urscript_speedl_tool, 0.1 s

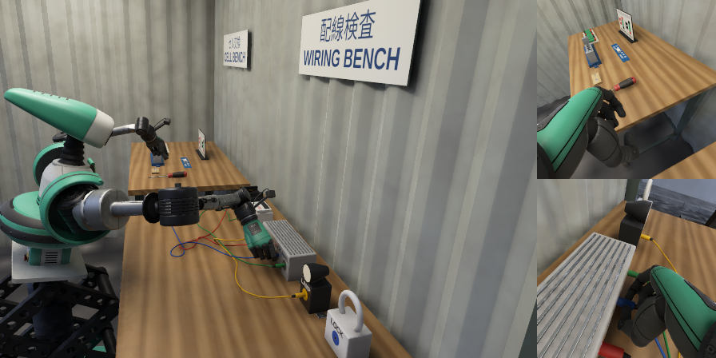R 44 596 1050, 40 91 11, 29 -1 -96, 1, tips 16 35 106, 19 57 108, 6 45 62, -10 43 56, -22 42 51. L -450 452 1679, 42 90 10, 23 0 -97, 15, tips 17 -26 107, 17 -68 108, 6 -44 74, -10 -40 66, -21 -39 59. Base. Camera 625, 2 30 95, 100 -5 0

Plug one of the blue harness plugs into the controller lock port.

speedl(in_tool([-0.007, 0.001, -0.002, 0.05, 0.01, -0.09]), a=5) # right
rq_move(255) # right
set_thumb([0.000, 0.000, 0.000]) # right
set_index([0.000, 0.000, 0.000]) # right
set_middle([0.000, 0.000, 0.000]) # right
set_ring([0.000, 0.000, 0.000]) # right
set_little([0.000, 0.000, 0.000]) # right
speedl(in_tool([0.000, 0.000, 0.000, 0.00, 0.00, 0.00]), a=5) # left
rq_move(214) # left
set_thumb([0.000, 0.000, 0.000]) # left
set_index([0.000, 0.000, 0.000]) # left
set_middle([0.000, 0.000, 0.000]) # left
set_ring([0.000, 0.000, 0.000]) # left
set_little([0.000, 0.000, 0.000]) # left
set_base([0.000, 0.000, 0.00])
